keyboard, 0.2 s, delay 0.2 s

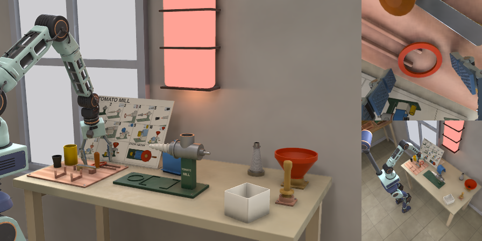R -365 545 1865, 5 97 25, -95 12 -29, 95. Base. Camera 573, 0 20 98, 100 1 0

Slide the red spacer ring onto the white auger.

> x30
